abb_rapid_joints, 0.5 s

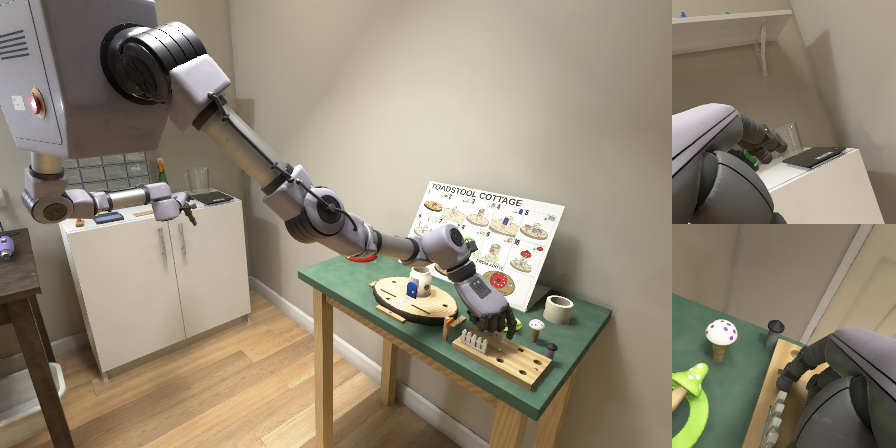R joints 23 31 40 -11 -60 111, 447 -697 41, 25 -8 -97, -37 -93 -2, 48, tips 15 3 124, 24 89 126, 5 44 74, -11 40 66, -27 38 59. L joints -10 24 100 127 44 -80, 500 453 108, 65 29 -70, -40 -66 -64, 96, tips 15 12 123, 26 -105 124, 5 -106 125, -16 -106 122, -40 -102 103. Torso joints 640. Base. Camera -332 -788 528, 79 52 -33, 55 -83 1
T_ROB_R: MoveAbsJ [23.2,30.8,39.9,-11.1,-60.2,110.7], vmax, fine, tool0;
T_ROB_R: g_MoveTo 47.9;
T_ROB_R: Set_thumb [15.0,3.4,124.5];
T_ROB_R: Set_index [24.3,89.1,125.7];
T_ROB_R: Set_middle [5.0,43.6,73.9];
T_ROB_R: Set_ring [-11.3,40.2,66.0];
T_ROB_R: Set_little [-27.1,37.7,59.4];
T_ROB_L: MoveAbsJ [-9.9,23.7,99.7,127.1,44.3,-80.5], vmax, fine, tool0;
T_ROB_L: g_MoveTo 96.0;
T_ROB_L: Set_thumb [15.0,12.0,123.1];
T_ROB_L: Set_index [25.9,-105.4,124.4];
T_ROB_L: Set_middle [5.0,-106.2,125.3];
T_ROB_L: Set_ring [-16.1,-106.4,121.7];
T_ROB_L: Set_little [-39.7,-102.0,103.2];
Set_torso [640.5];
Set_base [0.0,0.0,0.0];

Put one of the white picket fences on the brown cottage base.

T_ROB_R: MoveAbsJ [23.1,30.8,40.0,-11.1,-60.3,110.7], vmax, fine, tool0;
T_ROB_R: g_MoveTo 19.5;
T_ROB_R: Set_thumb [15.0,9.2,124.5];
T_ROB_R: Set_index [23.8,78.2,125.7];
T_ROB_R: Set_middle [5.0,43.5,73.3];
T_ROB_R: Set_ring [-11.5,40.0,65.3];
T_ROB_R: Set_little [-27.2,38.0,59.0];
Set_base [0.1,-0.2,0.0];
